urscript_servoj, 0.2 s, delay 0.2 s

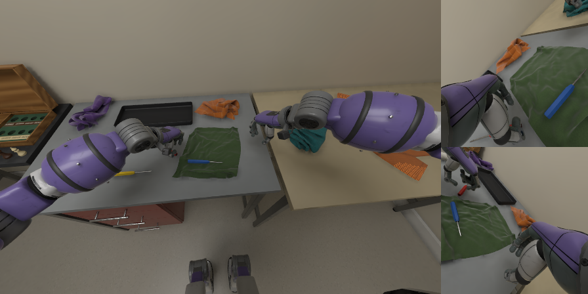R joints 87 64 -84 117 53 -47 34, 476 -182 911, 0 0 -100, 87 50 0, 34, tips 15 22 124, 24 72 126, 6 71 125, -10 40 66. L joints 59 47 -58 109 36 -59 34, 492 138 851, 0 0 -100, -92 40 0, 16, tips 18 -25 106, 17 -68 108, 6 -44 74, -10 -40 66. Torso joints 464. Base. Head -5 55. Camera 143 -6 1341, 57 -5 -82, -9 -100 0
servoj([1.5214, 1.1105, -1.4746, 2.0382, 0.9167, -0.8230, 0.5885]) # right
rq_move(164) # right
set_thumb([0.015, 0.022, 0.124]) # right
set_index([0.024, 0.072, 0.126]) # right
set_middle([0.006, 0.071, 0.125]) # right
set_ring([-0.010, 0.040, 0.066]) # right
servoj([1.0372, 0.8249, -1.0114, 1.9083, 0.6329, -1.0299, 0.5873]) # left
rq_move(214) # left
set_thumb([0.018, -0.025, 0.106]) # left
set_index([0.017, -0.068, 0.108]) # left
set_middle([0.006, -0.044, 0.074]) # left
set_ring([-0.010, -0.040, 0.066]) # left
set_torso([0.464])
set_base([0.000, 0.000, 0.0000])
set_head([-0.0859, 0.9583])

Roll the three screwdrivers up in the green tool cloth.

set_thumb([0.015, 0.021, 0.125]) # right
set_index([0.024, 0.072, 0.125]) # right
servoj([1.0893, 0.8980, -1.0246, 1.7356, 0.9047, -0.8513, 0.2432]) # left
rq_move(213) # left
set_thumb([0.017, -0.026, 0.107]) # left
set_ring([-0.010, -0.041, 0.066]) # left
set_base([0.000, 0.000, 0.0001])
